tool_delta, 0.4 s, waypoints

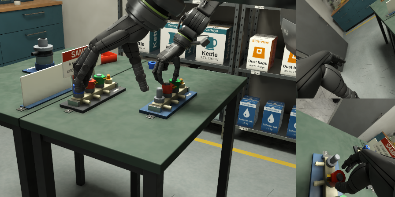R 69 354 1047, 0 100 0, -93 0 -37, 32, tips 13 17 105, 20 62 106, 5 61 105, -8 34 55, -18 33 50. L -53 186 522, 0 100 0, 100 0 -8, 81, tips 13 10 103, 18 -89 104, 3 -90 105, -11 -90 102, -24 -88 86. Base. Camera 447, 1 37 93, 100 -2 0

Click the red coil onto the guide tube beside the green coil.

R500500509500500500474t501513497i500492499m500492498r500500499l500500500 L500500500 B500500500
